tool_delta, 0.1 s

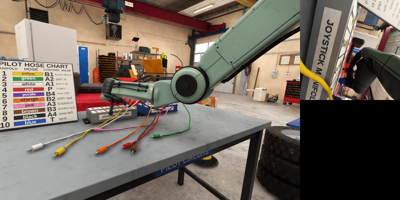R -178 165 859, 40 38 83, -89 -6 46, 1, tips 22 41 128, 26 69 131, 8 55 75, -13 52 67. Camera 1100, 1 18 98, 100 -4 0

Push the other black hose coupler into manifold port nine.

R502499502500500499499t505522488i503479487m500500500r500500500
